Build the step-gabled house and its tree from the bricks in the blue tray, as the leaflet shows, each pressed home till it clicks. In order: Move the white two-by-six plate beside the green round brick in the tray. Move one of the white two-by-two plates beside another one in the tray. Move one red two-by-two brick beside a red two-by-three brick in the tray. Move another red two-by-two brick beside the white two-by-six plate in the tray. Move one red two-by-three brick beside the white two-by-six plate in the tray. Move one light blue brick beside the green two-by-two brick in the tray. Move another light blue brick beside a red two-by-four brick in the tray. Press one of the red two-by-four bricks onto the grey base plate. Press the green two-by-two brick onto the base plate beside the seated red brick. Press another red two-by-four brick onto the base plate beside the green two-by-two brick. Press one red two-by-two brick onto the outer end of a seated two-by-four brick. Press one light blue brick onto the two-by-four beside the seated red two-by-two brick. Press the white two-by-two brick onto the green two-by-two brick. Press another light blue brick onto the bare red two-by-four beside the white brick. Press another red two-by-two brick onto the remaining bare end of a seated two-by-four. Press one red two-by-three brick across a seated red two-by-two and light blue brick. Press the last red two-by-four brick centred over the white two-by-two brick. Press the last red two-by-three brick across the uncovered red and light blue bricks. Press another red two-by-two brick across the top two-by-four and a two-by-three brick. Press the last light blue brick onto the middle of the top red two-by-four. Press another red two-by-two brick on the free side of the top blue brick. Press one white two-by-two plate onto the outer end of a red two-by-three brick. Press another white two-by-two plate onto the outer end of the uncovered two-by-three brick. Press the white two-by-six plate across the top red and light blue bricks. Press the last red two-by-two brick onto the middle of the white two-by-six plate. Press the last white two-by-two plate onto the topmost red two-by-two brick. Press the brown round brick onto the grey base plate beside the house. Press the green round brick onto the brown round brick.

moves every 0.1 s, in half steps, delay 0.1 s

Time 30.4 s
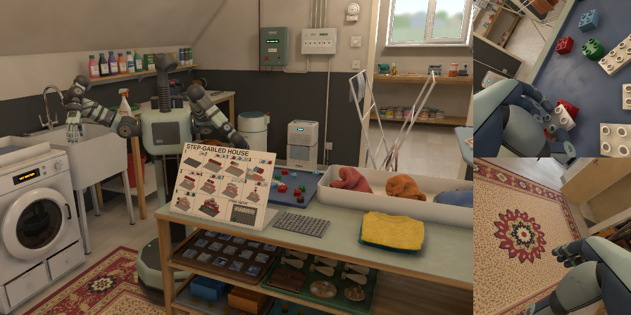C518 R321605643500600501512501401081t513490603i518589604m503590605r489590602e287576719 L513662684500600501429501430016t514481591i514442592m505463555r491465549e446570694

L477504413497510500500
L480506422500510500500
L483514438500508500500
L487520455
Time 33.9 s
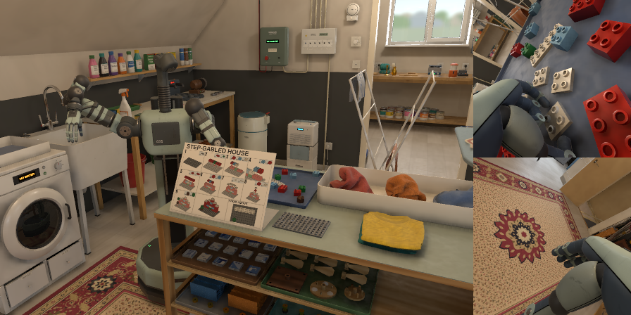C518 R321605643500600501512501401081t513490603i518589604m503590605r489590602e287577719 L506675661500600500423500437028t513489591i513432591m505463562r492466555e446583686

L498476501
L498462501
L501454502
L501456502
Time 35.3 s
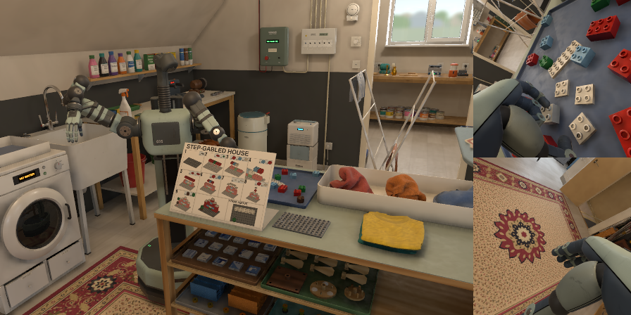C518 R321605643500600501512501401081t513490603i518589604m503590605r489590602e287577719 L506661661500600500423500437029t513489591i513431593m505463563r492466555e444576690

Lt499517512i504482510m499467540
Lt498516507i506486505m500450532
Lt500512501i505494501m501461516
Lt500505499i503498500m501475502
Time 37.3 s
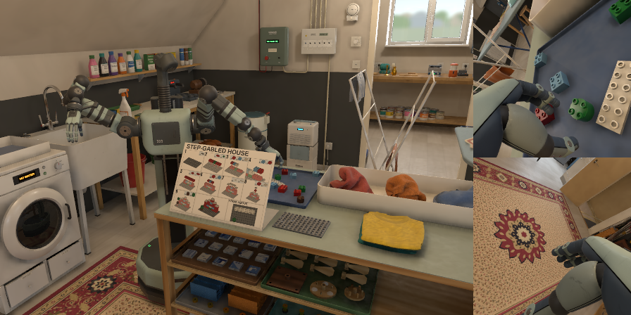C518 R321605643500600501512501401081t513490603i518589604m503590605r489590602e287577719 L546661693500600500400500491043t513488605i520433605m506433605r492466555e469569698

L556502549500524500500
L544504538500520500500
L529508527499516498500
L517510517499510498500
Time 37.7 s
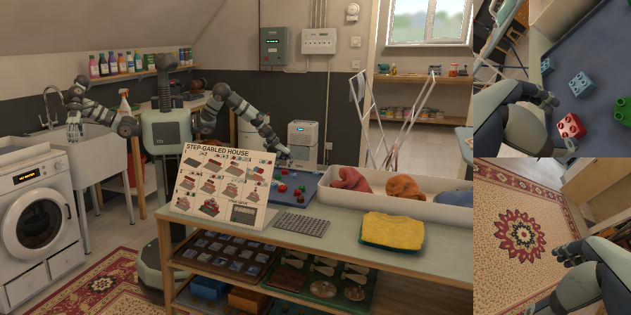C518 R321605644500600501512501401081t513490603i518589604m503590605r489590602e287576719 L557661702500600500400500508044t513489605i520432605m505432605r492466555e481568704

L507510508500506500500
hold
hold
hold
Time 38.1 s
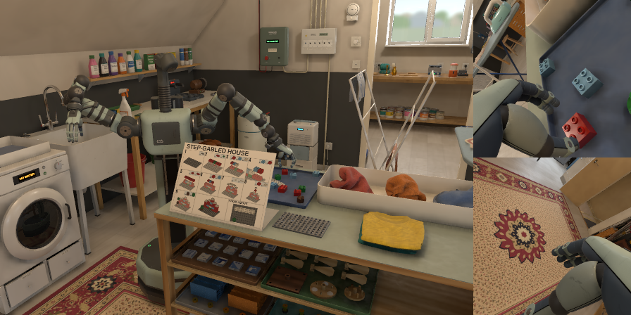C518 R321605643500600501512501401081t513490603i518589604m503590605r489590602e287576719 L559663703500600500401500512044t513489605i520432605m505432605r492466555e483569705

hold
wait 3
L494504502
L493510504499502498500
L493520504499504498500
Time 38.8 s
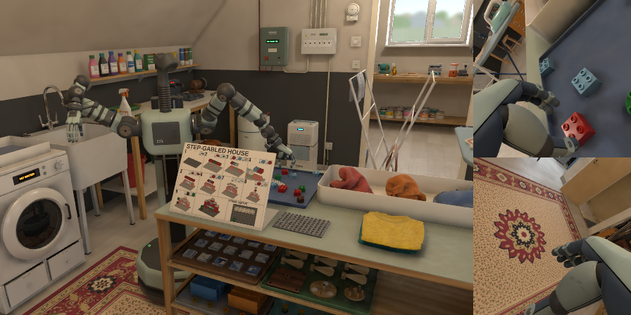C518 R321605643500600501512501401081t513490603i518589604m503590605r489590602e287576719 L558664703500600500401500513044t513489605i520432605m505432605r492466555e483569705

L495526504
L497526503
L498522501
L498516501
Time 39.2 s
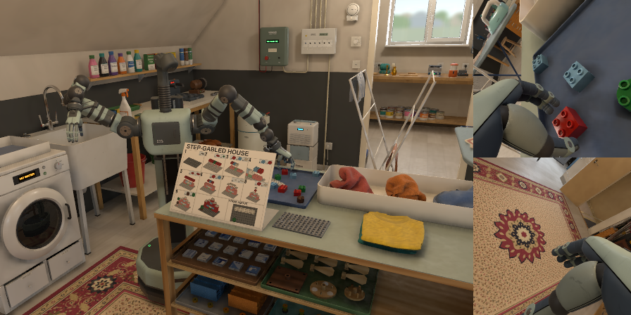C518 R321605643500600501512501401081t513490603i518589604m503590605r489590602e287576719 L558669704500600500401500514044t513489605i520432605m505432605r492466555e485571704

L498510501
hold
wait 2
Lt500496500i500504500m500504500
Lt500495500i500505500m500505500
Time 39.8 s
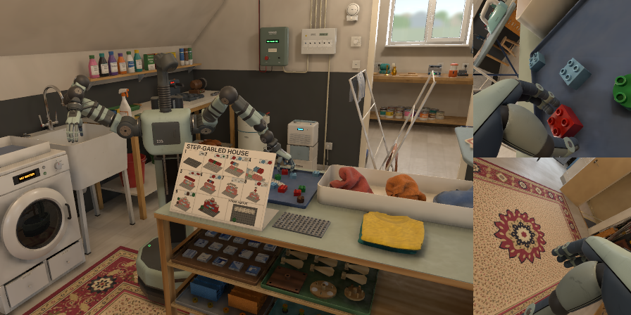C518 R321605643500600501512501401081t513490603i518589604m503590605r489590602e287576719 L558670704500600500401500514043t513488605i520433605m505433605r492466555e486572703

Lt500495500i500505500m500505500
Lt500495500i500505500m500505500
Lt500496500i500505500m500505500
Lt500496500i500505500m500505500
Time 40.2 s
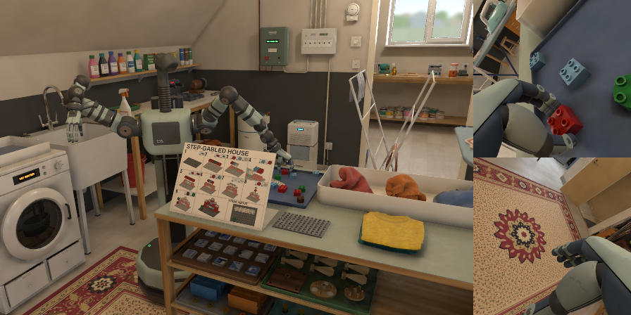C518 R321605643500600501512501401081t513490603i518589604m503590605r489590602e287576719 L558670704500600500401500514031t513483605i520439605m505439605r492466555e486572703

Lt500499500i500505500m500505500
Lt500497499i500501499m500501499
Lt501489498i499504499m500504498r500500499
Lt501481495i499506498m500506497r500500497
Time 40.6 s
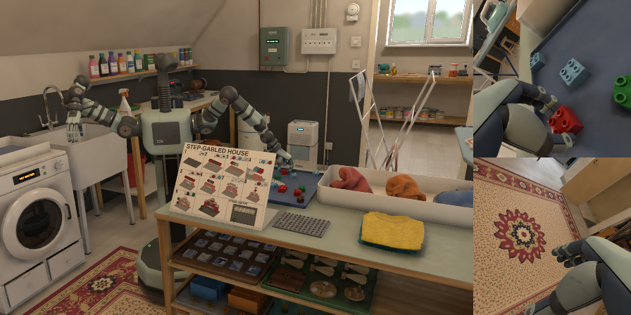C518 R321605643500600501512501401081t513490603i518589604m503590605r489590602e287576719 L558670704500600500401500514029t513483605i520441605m505441605r492466555e486572703

Lt501480495i499508498m500508497
Li499509498m500509497
Li499510498r500500498
Lr500500498
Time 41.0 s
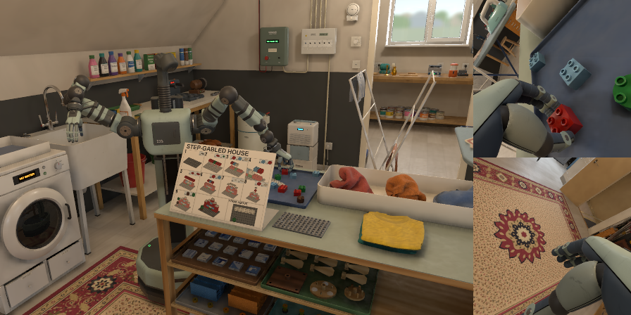C518 R321605643500600501512501401081t513490603i518589604m503590605r489590602e287576719 L558670704500600500401500514026t513480604i520441605m506441605r492466552e486572703

Lt502482495i499509498m499509497r500500498
L498496501
L498486501r500499498
L499468498500502500500
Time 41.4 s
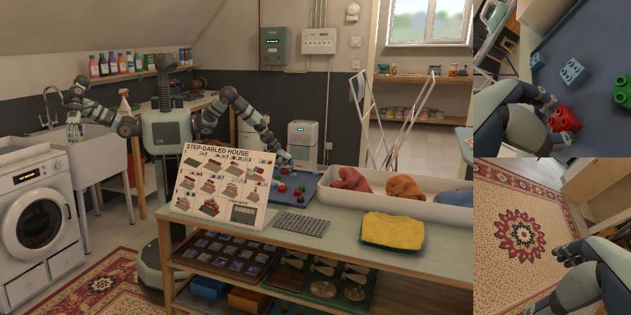C518 R321605643500600501512501401081t513490603i518589604m503590605r489590602e287576719 L558669704500600500401500514026t513481604i520442605m505441605r492466550e485571704

L496450493500508500500e472470511
L492448470500516500500r500499498e467472508
L483464438500524500500e467482499
L478482411498530501500e471494491
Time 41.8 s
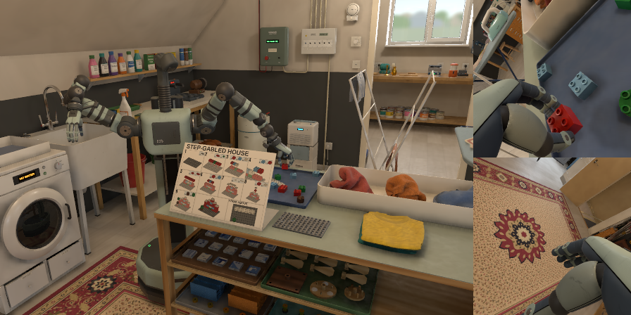C518 R321605644500600501512501401081t513490603i518589604m503590605r489590602e287576719 L557659699501600500402501522026t513481604i520442605m505441605r492464548e480567705

L475496402501534502500
L474502400501534502500
L474502400498534501500
L475502402497534500500
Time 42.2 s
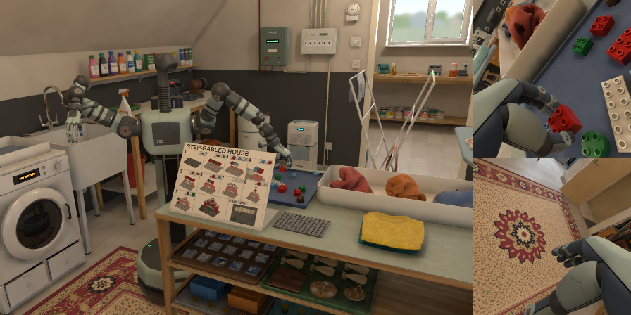C518 R321605643500600501512501401081t513490603i518589604m503590605r489590602e287576719 L551658677500600500411499545026t513481604i520442605m505441605r492464547e476569701

L477500403499534498500
L475502402500534500500
L475502402500534500500
L478504408500532500500
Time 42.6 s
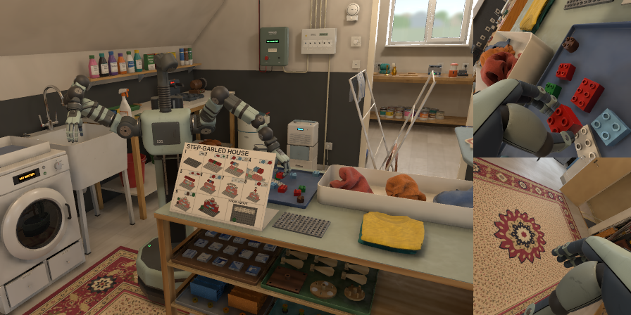C518 R321605643500600501512501401081t513490603i518589604m503590605r489590602e287577719 L546658655500600500425500566026t513481604i520442605m505441605r492464547e477573697

L480504416498528501500
L482510431498524501500
L486518448500520500500
L491522468500514500500
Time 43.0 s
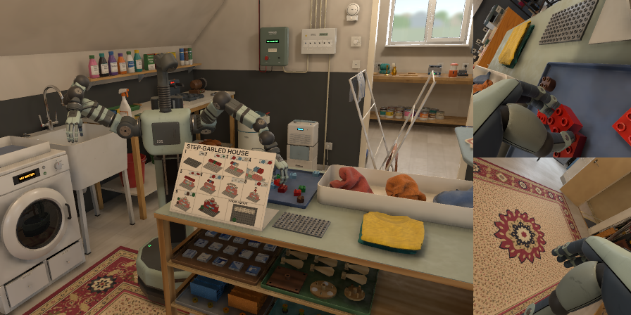C518 R321605643500600501512501401081t513490603i518589604m503590605r489590602e287577719 L542659638500600501440499580026t513481604i520442605m505441605r492464547e480579694

L494518484497508500500
L496512495497504500500
L498506501
hold
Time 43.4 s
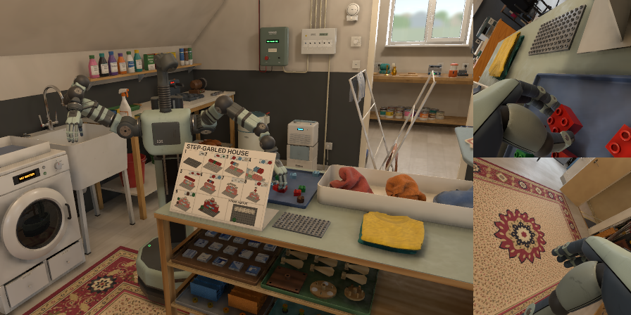C518 R321605643500600501512501401081t513490603i518589604m503590605r489590602e287577719 L541663635500600500445500583026t513481604i520442605m505441605r492464547e481582693

hold
L500510503
L498520504502502499500
L498528501
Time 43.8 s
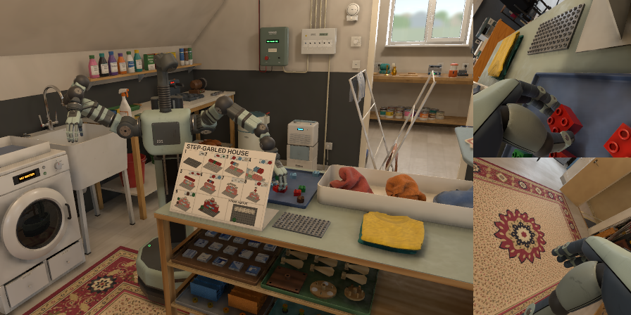C518 R321605643500600501512501401081t513490603i518589604m503590605r489590602e287577719 L541665635500600500445500584026t513481604i520442605m505441605r492464547e481583692

L498530501499500498500
L500524503
L498514501
L498506501
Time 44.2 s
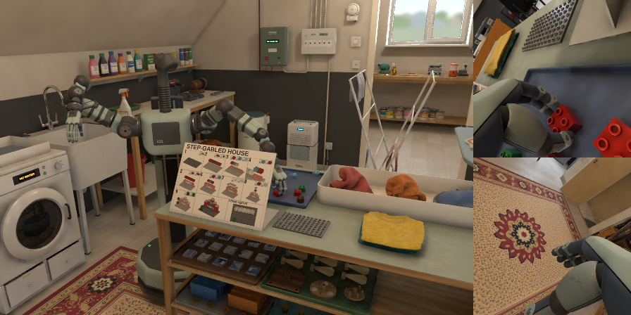C518 R321605643500600501512501401081t513490603i518589604m503590605r489590602e287577719 L541669635501600500445501584026t513481604i520442605m505441605r492464547e482585691

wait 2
Lt501486496i499507498m500507498
Lt500495499i500502499m500502499
Lt500501500i500499500m500499500
hold
Lt500501500i500499500m500499500
Li500499500m500499500
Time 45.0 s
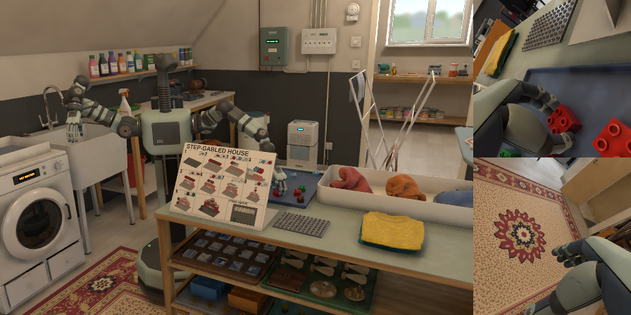C518 R321605643500600501512501401081t513490603i518589604m503590605r489590602e287577719 L541670635501600500445500584030t513482604i520440605m505440605r492464547e482586691

Lt500503500i500497500m500497500
Lt500507500i500493500m500493500r500501502
L498500501t500506500r500502505
Lr500502505
Lr500501505
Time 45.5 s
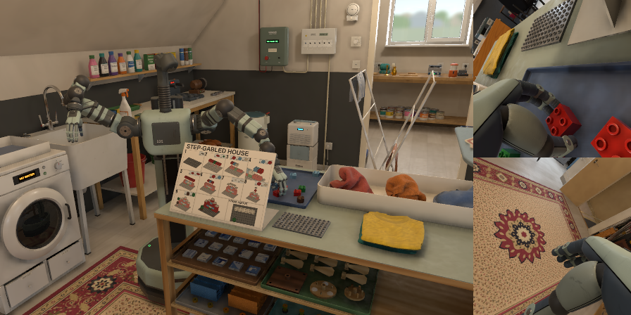C518 R321605643500600501512501401081t513490603i518589604m503590605r489590602e287577719 L541670635500600500445500584042t512488604i520433605m505433605r492466550e482586691

Lr500500504
L498498501
L498490501
L498478504500502500500r500500501
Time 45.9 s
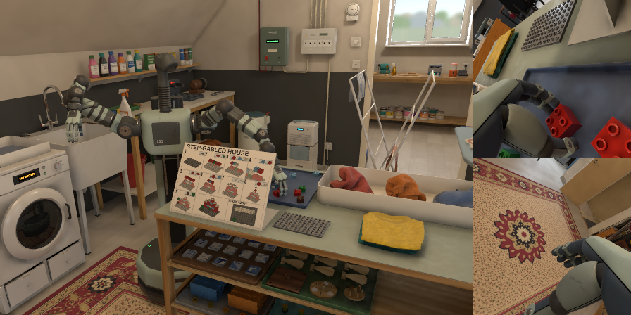C518 R321605643500600501512501401081t513490603i518589604m503590605r489590602e287577719 L541670635500600500445500584044t512489604i520433605m505432605r492466555e482585691

L492464518500508500500e491472511
L483456536500516500500e489460518
L473466563498524501500e490452528
L464482587498532501500
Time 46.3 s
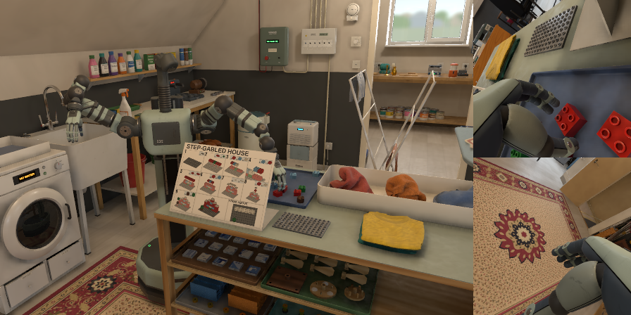C518 R321605643500600501512501401081t513490603i518589604m503590605r489590602e287577719 L539662640501600500453500588044t512489604i520433605m505432605r492466555e480577695

L458494598500534500500
L458500601501534502500
L456500599501534502500
L456500599501536502500
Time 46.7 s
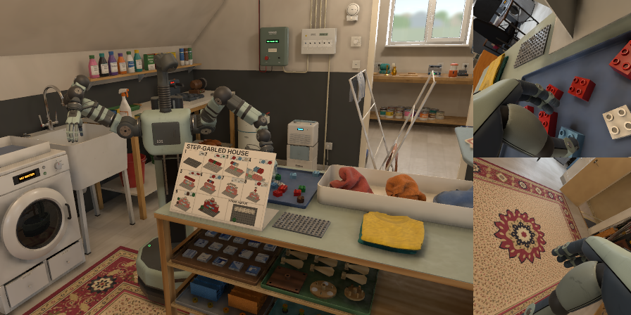C518 R321605644500600501512501401081t513490603i518589604m503590605r489590602e287577719 L530661661501600500476500597044t512489604i520433605m505432605r492466555e480569703

L458502601498536501500
L458502601500534503500
L458502601501534502500
L456502602501536502500
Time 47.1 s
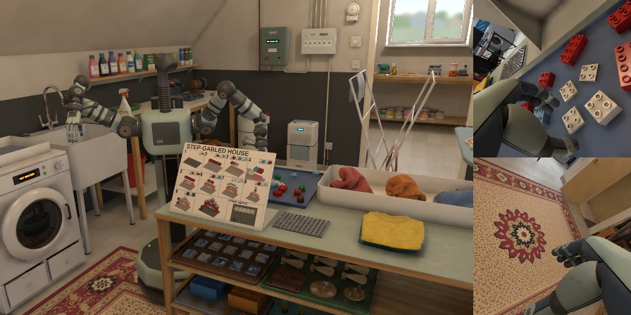C518 R321605644500600501512501401081t513490603i518589604m503590605r489590602e287577719 L521660682500600500501500600044t512489604i520433605m505432605r492466555e485565711

L456502602501536502500
L458500601500536500500e519490531
L460502594500534500500
L465502584501530502500
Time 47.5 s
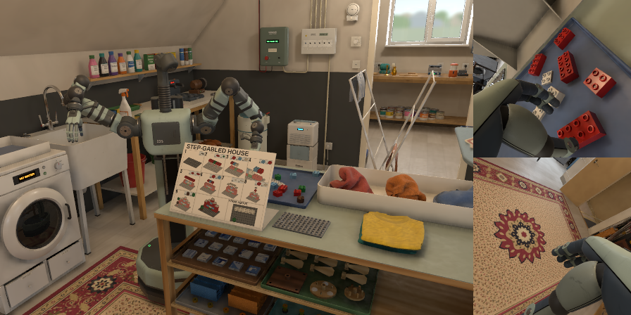C518 R321605644500600501512501401081t513490603i518589604m503590605r489590602e287576719 L512660703501600499527501596044t512489604i520433605m505432605r492466555e490563718

L471504570501524502500e508490533
L476506555501520502500e506486537
L485512537501514502500e505492524
L492514521501508502500e507500508
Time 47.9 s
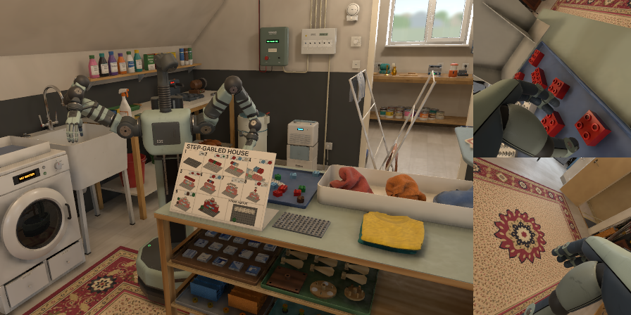C518 R321605643500600501512501401081t513490603i518589604m503590605r489590602e287576719 L507661716500600499543501590044t512489604i520433605m505432605r492466555e493562725

hold
L500504503
hold
hold
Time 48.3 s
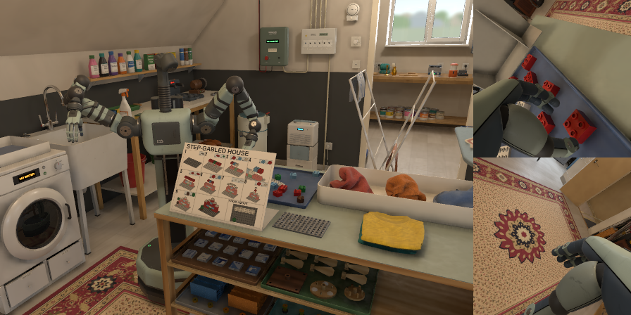C518 R321605643500600501512501401081t513490603i518589604m503590605r489590602e287576719 L506663718500600500545500589044t512489604i520433605m505432605r492466555e494562725

L497508503502498499500
L496514501502494499500
L494522500
L496528501500496500500
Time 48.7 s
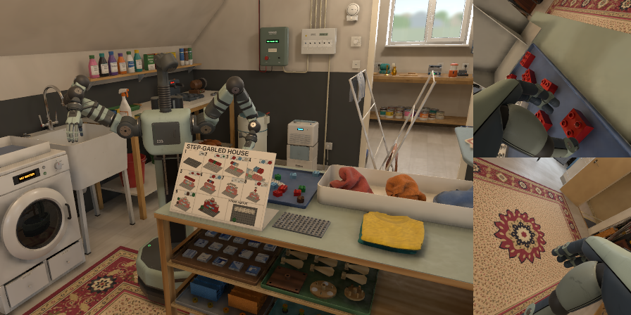C518 R321605643500600501512501401081t513490603i518589604m503590605r489590602e287576719 L506665718500600501542499591044t512489604i520433605m505432605r492466555e495564724

L497528503
L498524501
L498518501
L498512501
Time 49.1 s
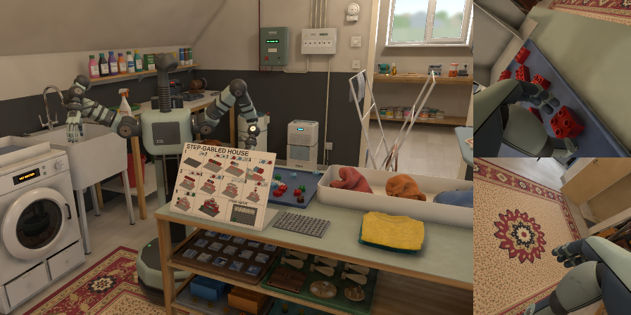C518 R321605643500600501512501401081t513490603i518589604m503590605r489590602e287576719 L505670718500600501542500591044t512489604i520433605m505432605r492466555e498567724

hold
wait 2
Lt500496500i500503500m500503500
Lt500495500i500505500m500505500
Lt500495500
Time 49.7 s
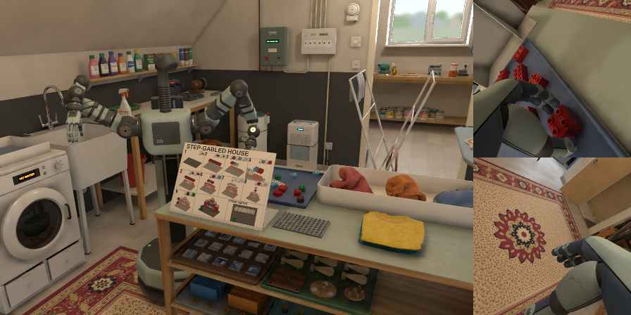C518 R321605643500600501512501401081t513490603i518589604m503590605r489590602e287576719 L505671718500600501542499591037t513486604i520436605m505436605r492466555e499567724

Lt500496500i500505500m500505500
Lt500496500i500505500m500504500
Lt500496500m500504500
Lt500496500i500504500m500504500
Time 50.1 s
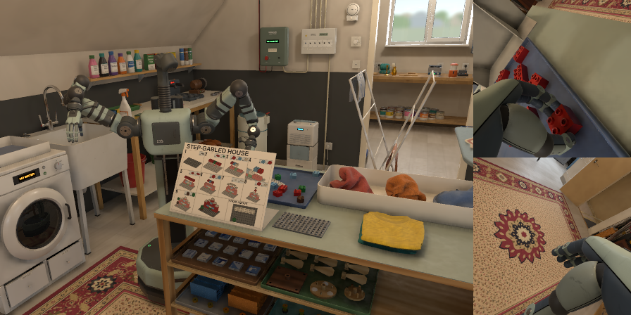C518 R321605643500600501512501401081t513490603i518589604m503590605r489590602e287576719 L505671718500600501542499591030t513482605i520440605m505440605r492466555e499567724

Lt500501500i500499500m500502500
Lt500494499i499503499m500502499r500500499
Lt501486497i499506499m500505498r500500497
Lt502480495i499509498m500507497
Lt502482495
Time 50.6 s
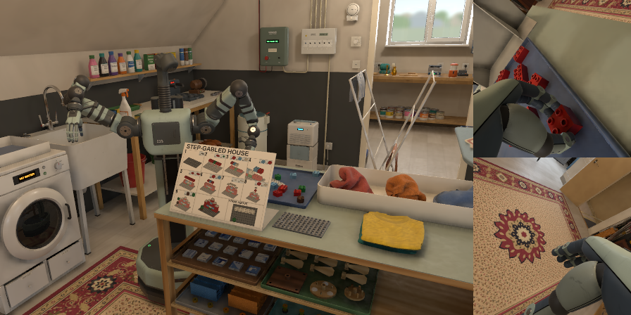C518 R321605643500600501512501401081t513490603i518589604m503590605r489590602e287576719 L505671718500600501542499591027t513481604i520441605m505441605r492466554e499567724

Lt501482495i499510497m499509497r500500498
Lr500500498
Li499510498r500500498
Lt502482495r500500498
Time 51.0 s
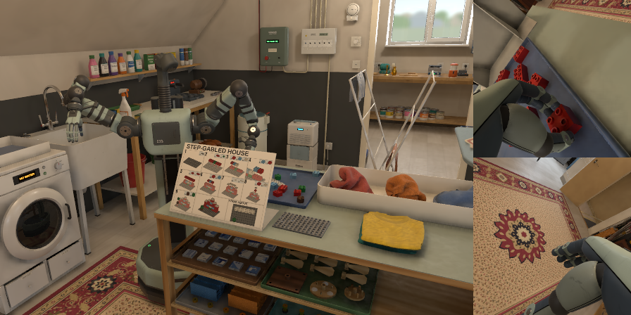C518 R321605643500600501512501401081t513490603i518589604m503590605r489590602e287576719 L505671718500600501542499591026t512480604i520442605m505441605r492466551e499567724

hold
L498496501r500499498
L498486501
L502472496
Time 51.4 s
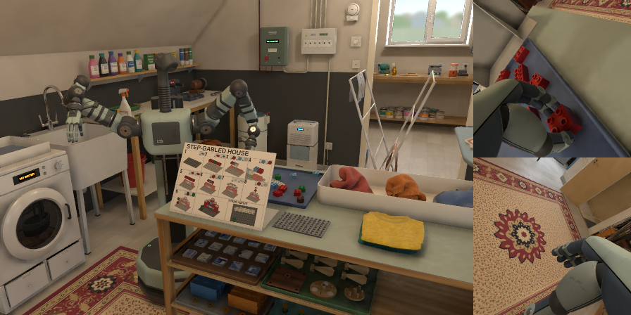C518 R321605643500600501512501401081t513490603i518589604m503590605r489590602e287576719 L506669718500600501542499591026t513480604i520441605m505441605r492465549e498566724

L506456489500502500500r500499498
L520452472500504500500
L540464446500506500500
L553480427500506500500
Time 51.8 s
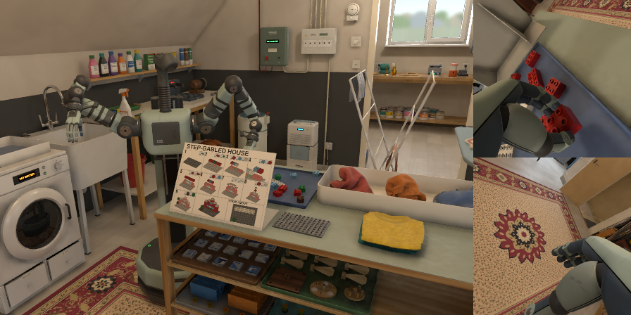C518 R321605644500600501512501401081t513490603i518589604m503590605r489590602e287576719 L510660711500600501544499590026t513480604i520442605m505441605r492464547e492561724

L558494420500506500500
L558502423498506501500
L553504430497504500500
L544510441499504498500
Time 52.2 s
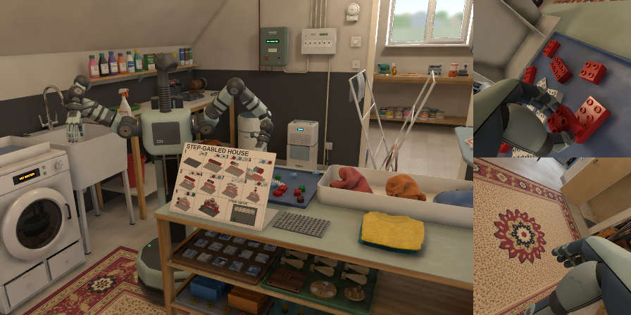C518 R321605643500600501512501401081t513490603i518589604m503590605r489590602e287576719 L523659694500600501548500588026t513480604i520442605m505441605r492464547e496566722

L533516455
L520520472499502498500
L509520486
L503514497
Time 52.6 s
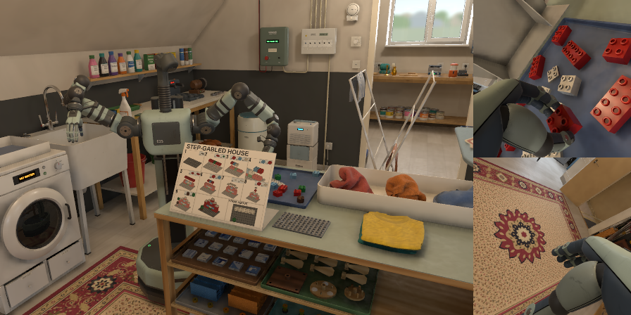C518 R321605643500600501512501401081t513490603i518589604m503590605r489590602e287576719 L528663687500600500549500587026t513480604i520442605m505441605r492464547e501571721

L500506500
hold
hold
L496508501498502501500
L494518502
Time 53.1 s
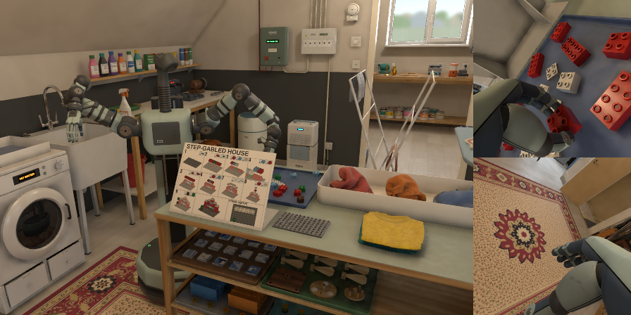C518 R321605643500600501512501401081t513490603i518589604m503590605r489590602e287576719 L528663687500600500549500587026t513480604i520442605m505441605r492464547e502572721

L497526503
L497528503
L498522501
L498516501
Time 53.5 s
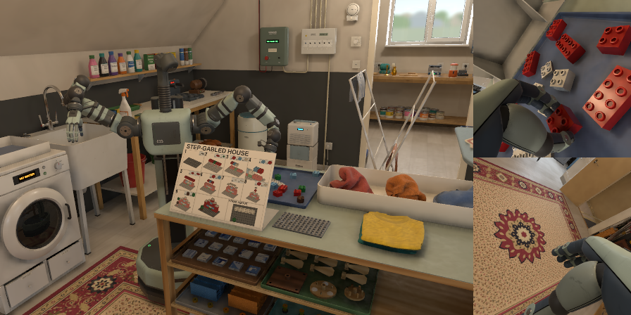C518 R321605643500600501512501401081t513490603i518589604m503590605r489590602e287576719 L528669687499600500550501587026t513480604i520442605m505441605r492464547e504575720

hold
hold
hold
Lt500491498i499505499m500504499
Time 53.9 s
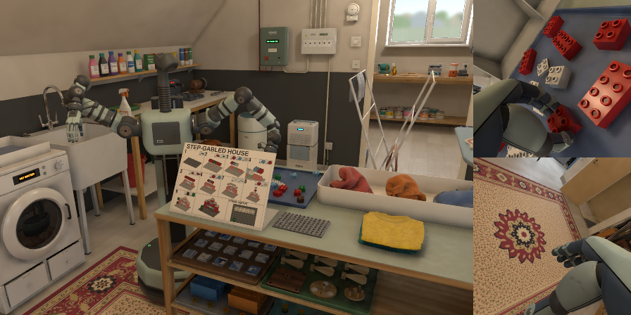C518 R321605643500600501512501401081t513490603i518589604m503590605r489590602e287576719 L528670687500600500550501587026t513480604i520442605m505441605r492464547e504576719

Lt500499500i500501500m500501500
Lt500501500i500499500m500499500
hold
Lt501500500i500499500m500499500
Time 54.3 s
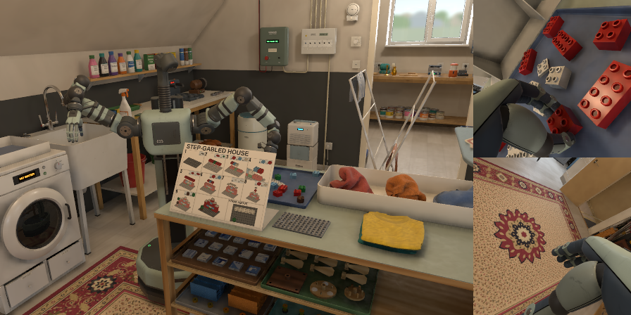C518 R321605643500600501512501401081t513490603i518589604m503590605r489590602e287576719 L528670687500600500550501587030t512483604i520440606m505440605r492464547e504576719

Lt500501500i500499500m500499500
Lt500505500i500494500m500495500
Lt500507500i500492500m500493500r500501504
Lt500505500i500494500r500502505
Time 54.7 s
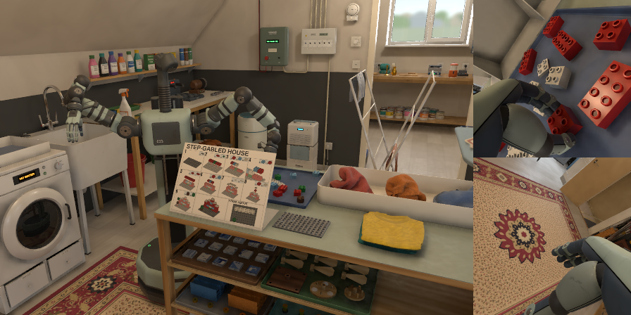C518 R321605643500600501512501401081t513490603i518589604m503590605r489590602e287576719 L528670687500600500550501587036t512485605i520437606m505437605r492464547e504576719

Lr500502506
Lr500501505
hold
L497494503
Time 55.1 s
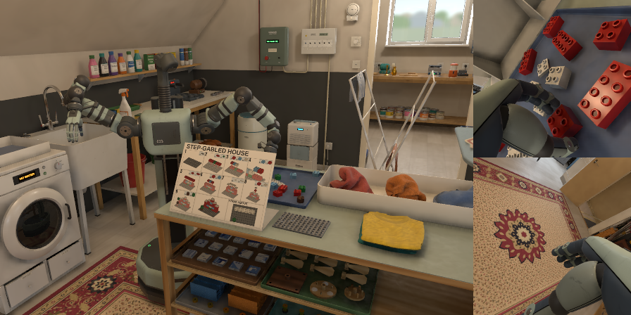C518 R321605643500600501512501401081t513490603i518589604m503590605r489590602e287576719 L528670687500600500550501587044t512489604i520433606m505433605r492467554e504576719

L497484503
L490470495r500500501
L474458485500496500500
L451462468500494500500
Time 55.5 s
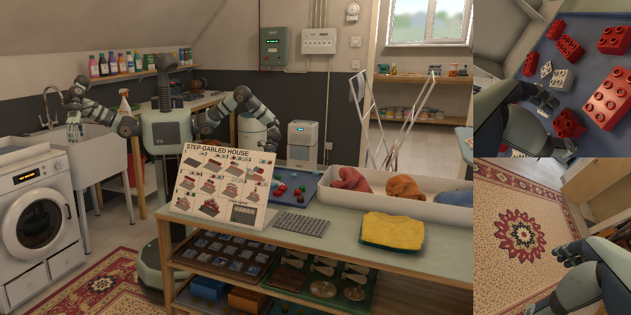C518 R321605644500600501512501401081t513490603i518589604m503590605r489590602e287576719 L527665686499600500549501587044t512489604i520433606m505433605r492467555e500571719

L427478453500490500500
L412490444502488499500
L407498443502488499500
L407500443500490500500
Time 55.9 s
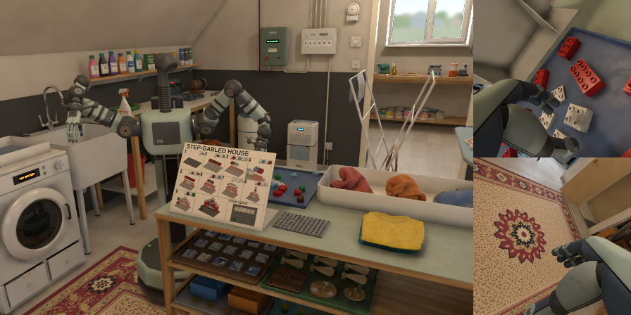C518 R321605643500600501512501401081t513490603i518589604m503590605r489590602e287576719 L511661675500600500543500590044t512489604i520433606m505433605r492467556e485564712

L409502441500490500500
L412502444500490500500
L417502448500490500500e423492472
L429502456500490500500e431496478
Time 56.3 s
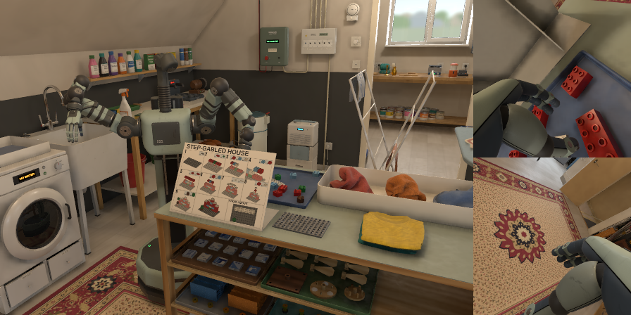C518 R321605643500600501512501401081t513490603i518589604m503590605r489590602e287576719 L491661663500600501536499593044t512489604i520433606m505433605r492467556e469562705

L442504463498492501500e444498485
L461508476
L478512487500498500500
L490512495500498500500
